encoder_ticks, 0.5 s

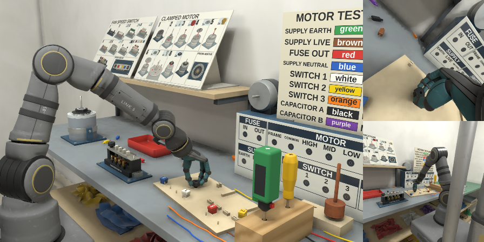R joints -29 15 -45 117 35 17 -29, 507 -85 28, 0 0 -100, 97 -23 0, 18, tips 13 23 104, 20 54 105, 5 54 105. Torso joints 413. Base. Camera -135 -810 442, 61 76 -23, 78 -63 0
1721,2222,1541,3385,2448,2238,1721,18,13,23,104,20,54,105,5,54,105,413,0,0,2048

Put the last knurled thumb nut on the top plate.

1743,2136,1580,3390,2441,2313,1581,3,15,43,98,19,43,102,5,44,101,413,0,0,2048
